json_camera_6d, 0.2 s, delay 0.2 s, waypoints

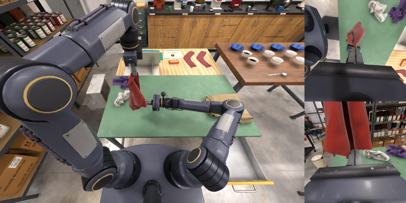R -67 4 722, -99 -3 11, 9 -82 56, 2. L -86 -144 501, 0 58 82, -3 -82 58, 2. Base. Head 0 55. Camera 1591, 0 -57 -82
{"right": {"position": [-0.067, 0.004, 0.722], "rotation": [-0.071, -0.570, -0.818, 0.089, -0.821, 0.564], "gripper": 0.002}, "left": {"position": [-0.086, -0.144, 0.501], "rotation": [-1.000, 0.022, -0.015, -0.027, -0.817, 0.576], "gripper": 0.002}, "base": [0.000, 0.000, 0.000], "head": [0.000, 0.960]}

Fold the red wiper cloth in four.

{"right": {"position": [-0.058, 0.004, 0.721], "rotation": [-0.072, -0.576, -0.814, 0.098, -0.816, 0.569], "gripper": 0.000}, "left": {"position": [-0.090, -0.143, 0.501], "rotation": [-0.999, 0.043, 0.001, -0.035, -0.816, 0.577], "gripper": 0.002}, "base": [0.001, 0.001, 0.000], "head": [0.000, 0.960]}
